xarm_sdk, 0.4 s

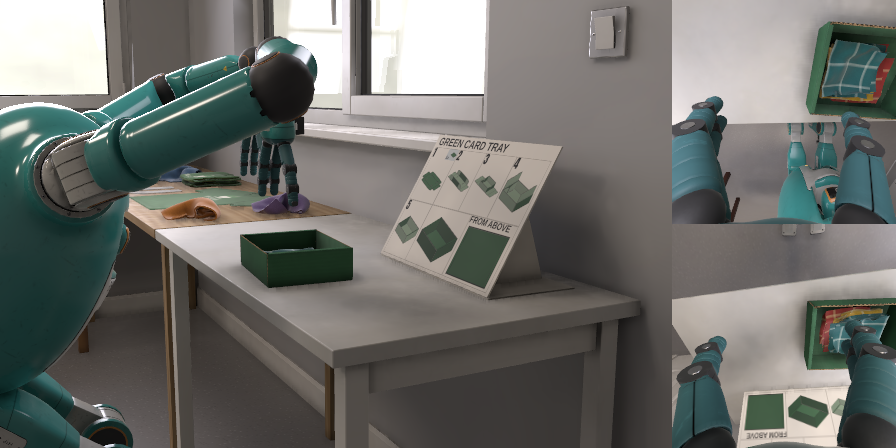R 424 -145 188, 1 0 -100, 1 100 0, 126, tips 0 -75 145, 12 74 146, -12 74 146. L 481 196 189, -1 0 -100, -1 -100 0, 126, tips 0 75 146, 12 -74 146, -12 -74 147. Base. Camera 8 -1454 365, 37 92 -17, 93 -37 -1
right.set_servo_cartesian([424.0, -144.7, 187.7, 180.0, 0.4, 179.5])
right.set_gripper_position(850)
right.move_thumb(0.0, -74.8, 144.9)
right.move_index(11.5, 74.1, 146.5)
right.move_middle(-11.5, 74.2, 146.3)
left.set_servo_cartesian([481.0, 196.1, 189.4, -180.0, 0.3, -0.3])
left.set_gripper_position(850)
left.move_thumb(0.0, 75.1, 145.9)
left.move_index(11.5, -74.0, 146.4)
left.move_middle(-11.5, -73.9, 146.5)
base.move(0.0, 0.0, 0.0)

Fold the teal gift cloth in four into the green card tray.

right.set_servo_cartesian([418.4, -178.7, 188.7, 180.2, -0.2, 179.5])
right.move_index(11.5, 74.0, 146.5)
right.move_middle(-11.5, 73.6, 146.4)
left.set_servo_cartesian([457.8, 214.7, 190.1, -179.8, -0.5, -0.3])
left.move_thumb(0.0, 75.0, 145.9)
left.move_index(11.5, -73.5, 146.9)
left.move_middle(-11.5, -73.4, 147.0)
base.move(0.0, 0.2, 0.0)
